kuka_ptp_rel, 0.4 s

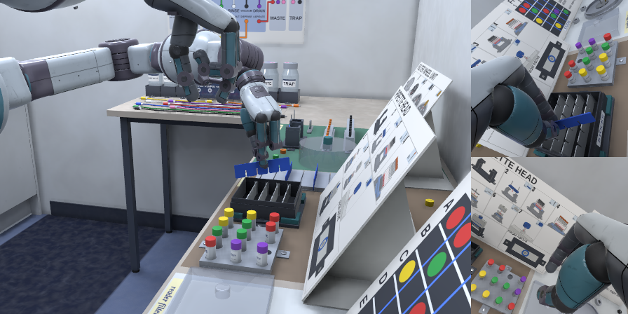R joints 148 21 -80 104 77 -98 82, 688 102 295, 0 0 -100, 100 0 0, 12, tips 22 35 153, 23 81 155, 8 54 93. L joints -35 104 77 105 114 -51 -30, 729 366 105, 13 -9 -99, -61 77 -15, 0, tips 21 -46 153, 25 -62 154, 9 -54 80. Torso joints 281. Camera 906 -564 407, -24 92 -30, 97 25 0

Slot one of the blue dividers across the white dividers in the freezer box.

R: PTP_REL {A1 0.10, A2 -0.05, A3 0.05, A4 0.02, A5 0.05, A6 -0.08, A7 0.06}
R: GRIP(12.1)
L: PTP_REL {A1 -4.63, A2 7.35, A3 3.56, A4 -5.74, A5 10.82, A6 -6.81, A7 -19.70}
L: GRIP(0.3)
L: SET_middle({middle_x 0.0, middle_y -1.0, middle_z -0.4})
